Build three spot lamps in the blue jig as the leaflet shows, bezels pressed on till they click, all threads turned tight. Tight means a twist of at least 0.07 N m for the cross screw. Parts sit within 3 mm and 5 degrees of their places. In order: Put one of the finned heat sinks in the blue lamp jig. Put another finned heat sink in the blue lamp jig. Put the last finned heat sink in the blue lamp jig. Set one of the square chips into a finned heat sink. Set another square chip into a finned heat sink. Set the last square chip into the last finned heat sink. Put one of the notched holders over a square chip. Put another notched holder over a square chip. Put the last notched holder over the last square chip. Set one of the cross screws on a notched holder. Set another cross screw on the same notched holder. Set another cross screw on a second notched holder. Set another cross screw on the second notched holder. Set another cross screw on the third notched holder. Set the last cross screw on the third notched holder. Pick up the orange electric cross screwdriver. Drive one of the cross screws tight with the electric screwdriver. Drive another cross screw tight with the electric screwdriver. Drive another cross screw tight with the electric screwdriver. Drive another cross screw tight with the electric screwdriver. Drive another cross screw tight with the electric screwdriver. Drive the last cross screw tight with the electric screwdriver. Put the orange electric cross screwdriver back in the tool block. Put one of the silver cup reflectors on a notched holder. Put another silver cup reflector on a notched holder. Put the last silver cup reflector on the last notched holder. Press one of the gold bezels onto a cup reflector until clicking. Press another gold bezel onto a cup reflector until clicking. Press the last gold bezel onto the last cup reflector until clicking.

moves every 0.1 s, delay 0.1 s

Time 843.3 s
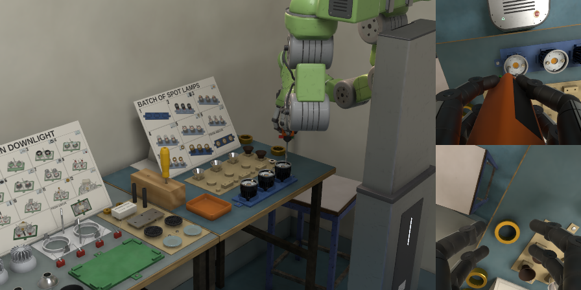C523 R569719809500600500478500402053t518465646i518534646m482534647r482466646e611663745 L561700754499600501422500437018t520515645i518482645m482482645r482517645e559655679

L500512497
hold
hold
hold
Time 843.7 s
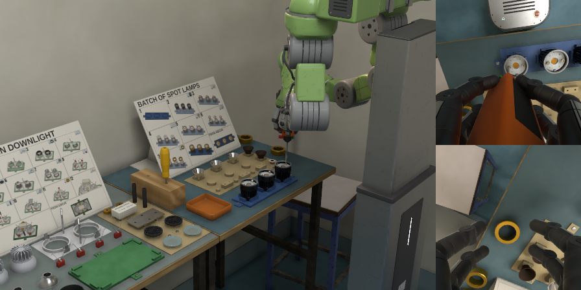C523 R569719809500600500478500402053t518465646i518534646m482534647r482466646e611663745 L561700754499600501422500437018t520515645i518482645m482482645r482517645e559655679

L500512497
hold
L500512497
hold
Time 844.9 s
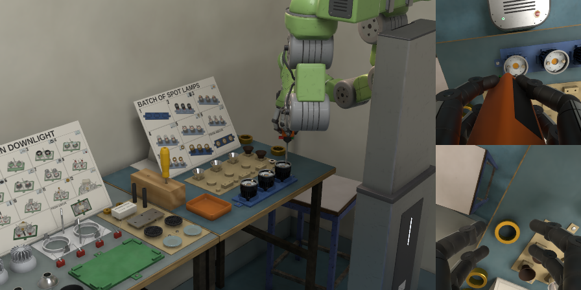C523 R569719809500600500478500402053t518465646i518534646m482534647r482466646e611663745 L561700754499600501423500436018t520515645i518481645m482483645r482517645e559655679

hold
hold
hold
Rt500505500i500495500m500495500r500505500 L500510496499495500500
Rt500511500i500489500m500489500r500511500 L500508496499487500500
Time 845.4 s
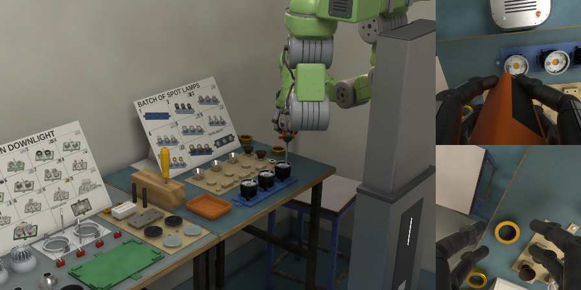C523 R569719809500600500478500402053t518465646i518534646m482534647r482466646e611663745 L561700754499600502424501435018t521515644i518481645m482483645r482517645e559655679

Rt500511500i500488500m500488500r500512500 L500506497498484500500
Rt500504500i500493499m500493499r500507499 L500504497499485500500
Rt500516494i500476491m500476491r500524491 L500502497499491500500
Rt500501500i500498500m500498500r500502500 L500499497499497500500
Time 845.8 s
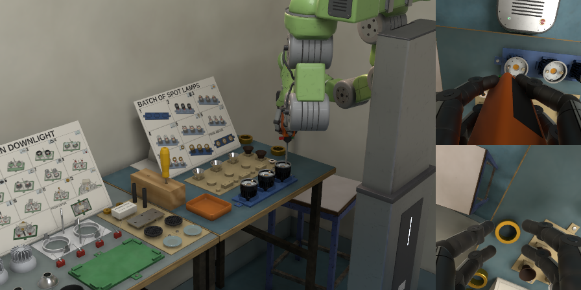C523 R569719809500600500478500402032t518476646i518524646m482524646r482476646e611663745 L561700754499600501441500420018t521515645i518481645m482483645r482517645e559654678

Rt500512497i500484495m500484495r500516495 L500496497
Rt500494503i500510504m500510504r500490504 L500493497
Rt500496502 L497488495500505500500
L492487492500510500500
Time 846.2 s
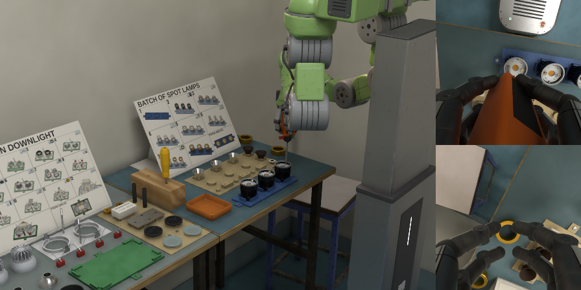C523 R569719809500600500478500402011t518485644i518511643m482512643r482488643e611663745 L560699754499600500443500418018t521515645i518481645m482483645r482517645e559653678

L487492489500514500500
L485499488499517500500
L488501490499514500500
L493501493500508500500
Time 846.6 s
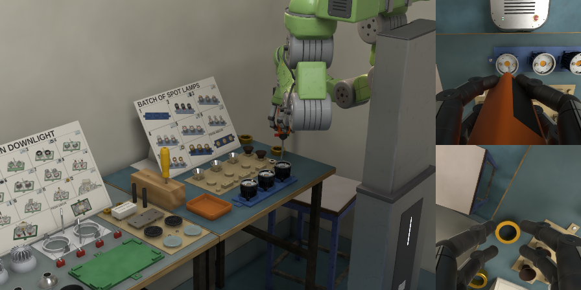C523 R569719809500600500478500402028t518478647i518522646m482522646r482478646e611663745 L555696750499600500427500431018t521515645i518481645m482483645r482517645e558653675

hold
L500499498500501501500
hold
hold
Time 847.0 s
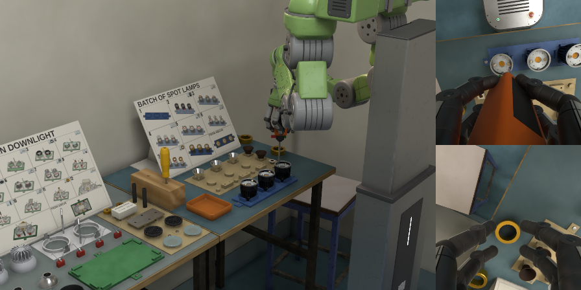C523 R569719809500600500478500402028t518478647i518522646m482522646r482478646e611663745 L553697749499600500422499437018t521515645i518481645m482483645r482517645e558653674

L501500498
L502503495502500499500
L503506494
L502509496
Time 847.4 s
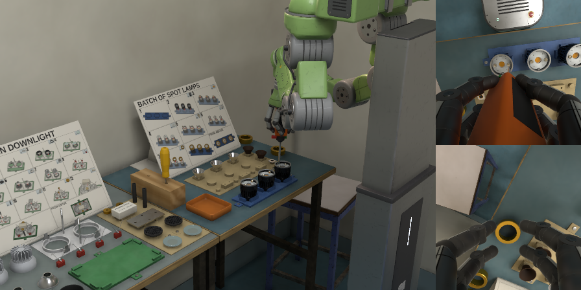C523 R569719809500600500478500402028t518478647i518522646m482522646r482478646e611663745 L554698748499600501422500437018t521515645i518481645m482483645r482517645e558654673

L501510498
L500513498
L500516498
L500517498
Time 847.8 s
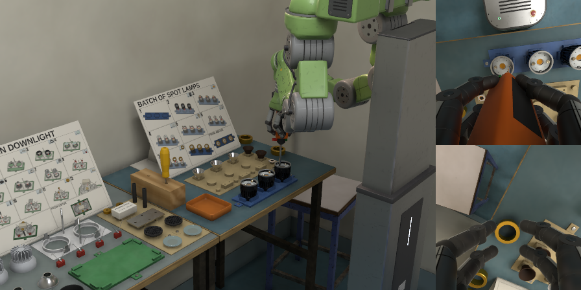C523 R569718809500600500478500402028t518478647i518522646m482522646r482478646e611663745 L554699748499600503422501437018t521515645i518481645m482483645r482517645e558656672

L500516498
L500515498
L500513498
hold
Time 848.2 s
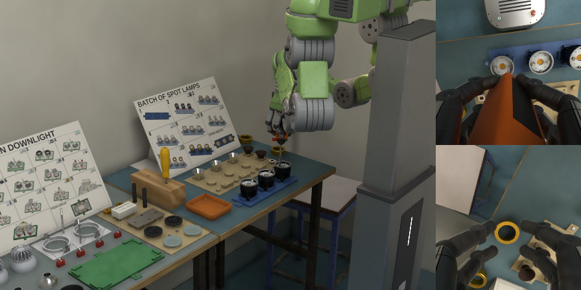C523 R569719808500600500478500402028t518478647i518522646m482522646r482478646e611663745 L554699748499600502422501437018t521515645i518481645m482483645r482517645e558656672

L500512497
hold
hold
hold
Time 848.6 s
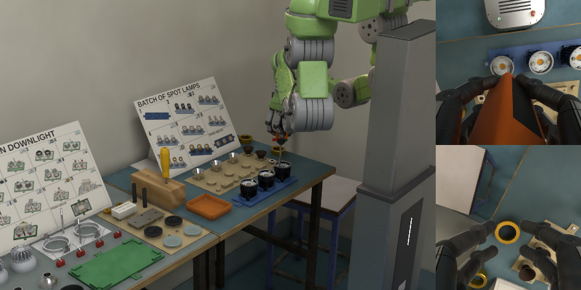C523 R569719809500600500478500402028t518478647i518522646m482522646r482478646e611663745 L554700748499600502422501437018t521515645i518481645m482483645r482517645e558656672

hold
L500512498
hold
hold
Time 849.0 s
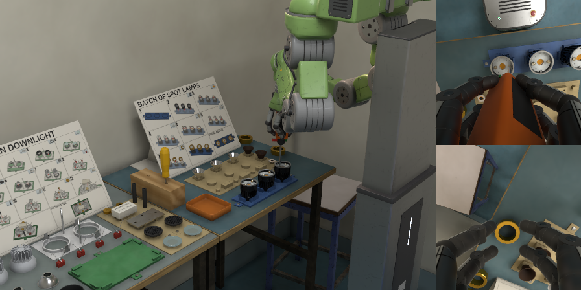C523 R569719809500600500478500402028t518478647i518522646m482522646r482478646e611663745 L554700748500600502422501437018t521515645i518481645m482483645r482517645e558656672

L500512497
hold
hold
L500512498
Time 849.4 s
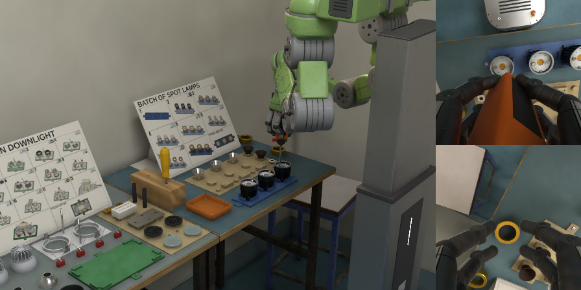C523 R569719809500600500478500402028t518478647i518522646m482522646r482478646e611663745 L554700748500600502422501437018t521515645i518481645m482483645r482517645e558656672

hold
L500513497
hold
hold
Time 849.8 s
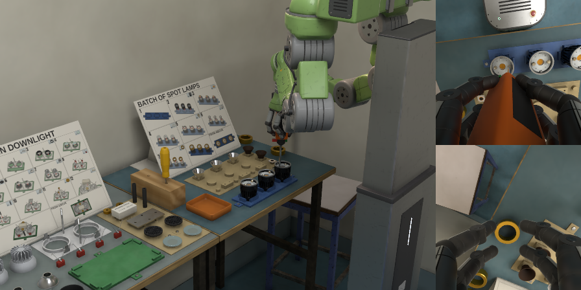C523 R569719809500600500478500402028t518478647i518522646m482522646r482478646e611663745 L554700748500600502422501437018t521515645i518481645m482483645r482517645e558656672

hold
hold
hold
hold
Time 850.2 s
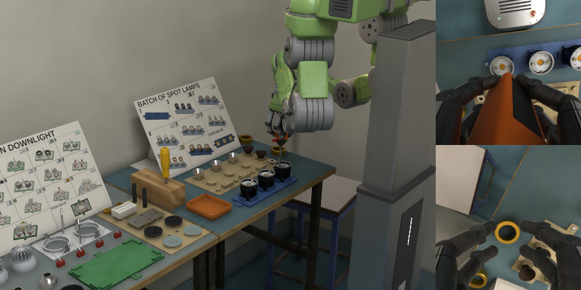C523 R569719809500600500478500402028t518478647i518522646m482522646r482478646e611663745 L554700748500600502422501437018t521515644i518481645m482483645r482517645e558656672

hold
L500513498
hold
hold
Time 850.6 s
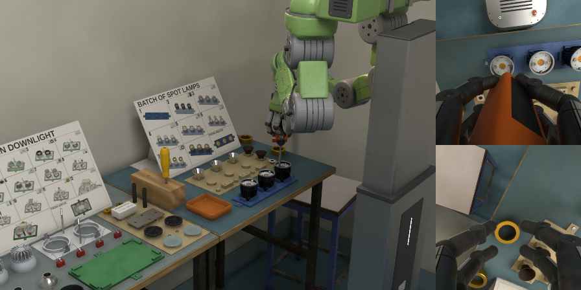C523 R569718809500600500478500402028t518478647i518522646m482522646r482478646e611663745 L554700748500600503424502436018t522515644i518481645m482484645r482517645e558656672

hold
hold
L501510497499495500500
L501508497499487500500
L500506498499484500500
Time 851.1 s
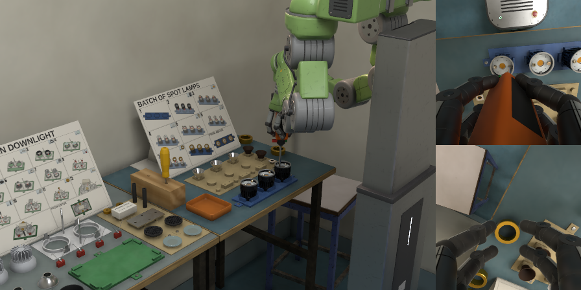C523 R569719809500600500478500402028t518478647i518522646m482522646r482478646e611663745 L554700748499600503427501432018t521515644i518481645m482484645r482517645e558656672

L500504498499485500500
L500502497500491500500
L500500497
L501495498
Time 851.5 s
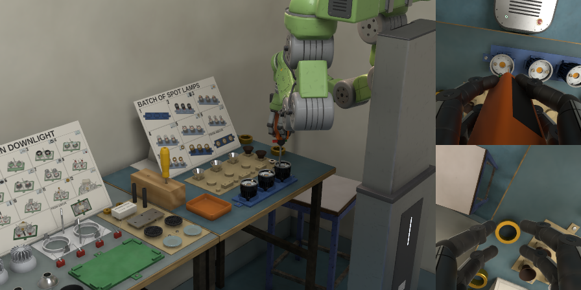C523 R569719809500600500478500402028t518478647i518522646m482522646r482478646e611663745 L554700748499600502442501418018t521515644i518481645m482483645r482517645e558654671

L499490497
L492485491500506500500
L484484484500512500500e497500490
Re500501501 L478490479500517500500e497506487
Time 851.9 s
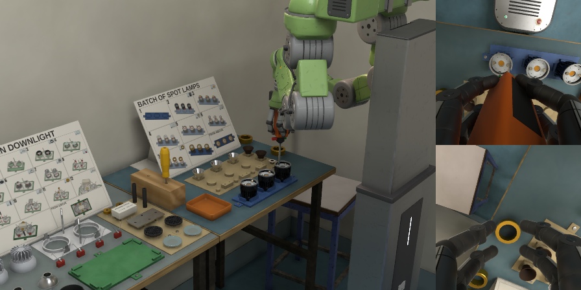C523 R569719809500600500478500402028t518478647i518522646m482522646r482478646e611663745 L553697746499600502440501420018t521515645i518481645m482483645r482517645e557653670

L476498477499518501500
L483504484499512501500
L493506492500506500500
L498504497
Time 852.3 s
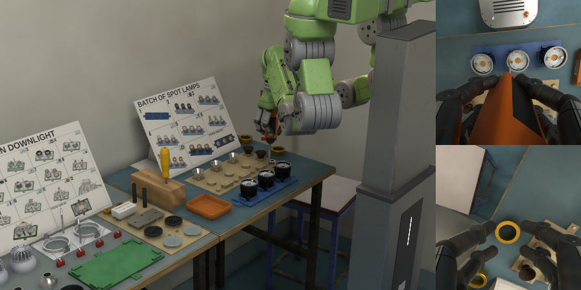C523 R569719809500600500478500402028t518478647i518522646m482522646r482478646e611663745 L544695738499600502423501436018t521515645i518481645m482483645r482517645e556656664

hold
hold
hold
L501499498
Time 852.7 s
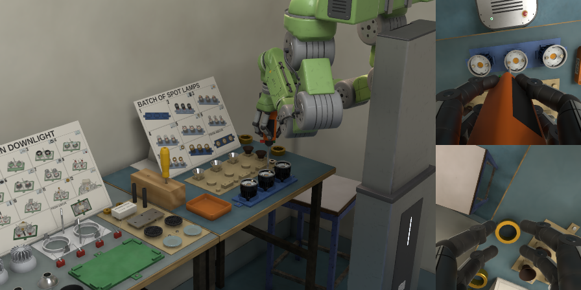C523 R569719809500600500478500402028t518478647i518522646m482522646r482478646e611663745 L543697738500600503422501437018t521515645i518481645m482483645r482517645e556657664

L503501496
L505504494
L504508495
L502510498
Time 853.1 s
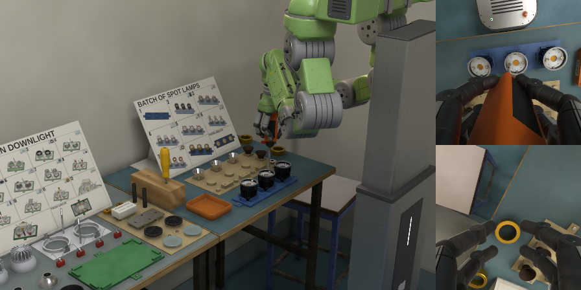C523 R569719809500600500478500402028t518478647i518522646m482522646r482478646e611663745 L544698737500600502422501437018t521515645i518481645m482483645r482517645e557657662

L501513499
L500516498
L500517497
hold
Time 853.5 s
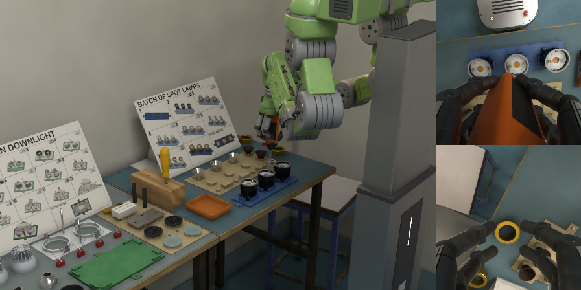C523 R569718809500600500478500402028t518478647i518522646m482522646r482478646e611663745 L545699737499600503422501437018t521515644i518481645m482483645r482517645e557658662

L499516498
L499515498
L499513497
L500512497
